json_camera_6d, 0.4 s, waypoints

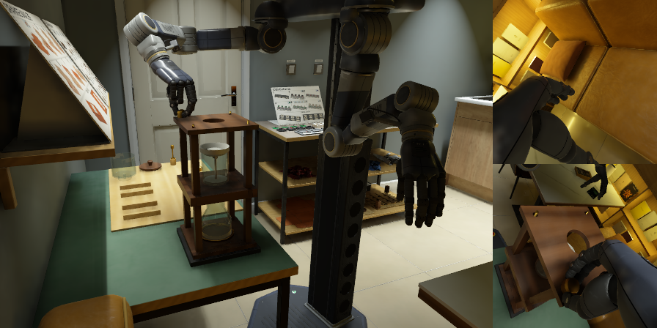R -177 -144 949, -1 95 32, 86 17 -48, 18, tips 15 31 124, 24 63 125, 7 64 126, -9 40 63, -21 39 56. L 330 89 719, 0 95 31, 21 -31 93, 96, tips 15 12 123, 21 -106 124, 4 -106 125, -13 -107 122, -28 -104 102. Base. Camera 547, 0 -95 -32
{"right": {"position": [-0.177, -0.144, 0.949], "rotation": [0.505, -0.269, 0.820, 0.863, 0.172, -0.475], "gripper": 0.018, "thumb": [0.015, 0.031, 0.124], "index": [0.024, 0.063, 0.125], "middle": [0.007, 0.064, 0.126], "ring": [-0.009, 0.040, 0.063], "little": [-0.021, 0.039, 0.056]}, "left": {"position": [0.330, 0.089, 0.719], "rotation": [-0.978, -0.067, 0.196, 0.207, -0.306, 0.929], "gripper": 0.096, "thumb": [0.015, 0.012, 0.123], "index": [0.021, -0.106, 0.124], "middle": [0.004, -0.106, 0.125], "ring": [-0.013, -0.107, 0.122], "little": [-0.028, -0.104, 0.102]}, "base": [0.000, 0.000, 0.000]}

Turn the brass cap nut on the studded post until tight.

{"right": {"position": [-0.176, -0.145, 0.947], "rotation": [0.969, -0.069, 0.238, 0.248, 0.308, -0.919], "gripper": 0.002, "thumb": [0.018, 0.053, 0.116], "index": [0.022, 0.054, 0.122], "middle": [0.006, 0.051, 0.121], "ring": [-0.009, 0.040, 0.059], "little": [-0.021, 0.039, 0.053]}, "left": {"position": [0.331, 0.089, 0.719], "rotation": [-0.978, -0.067, 0.196, 0.207, -0.307, 0.929], "gripper": 0.096, "thumb": [0.015, 0.012, 0.123], "index": [0.021, -0.106, 0.124], "middle": [0.004, -0.106, 0.125], "ring": [-0.013, -0.107, 0.122], "little": [-0.028, -0.104, 0.102]}, "base": [0.000, 0.000, 0.000]}
